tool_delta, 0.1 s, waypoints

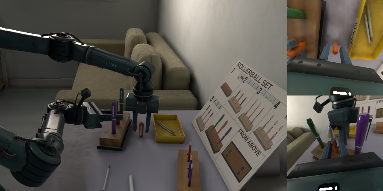R -70 467 917, 89 20 42, 43 -2 -90, 23. L 15 509 910, -1 100 0, 99 1 -10, 32. Base. Camera 548, 2 39 92, 100 -5 0

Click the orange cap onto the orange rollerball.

R500500500500500500500 L500500505499500500500 B500500500
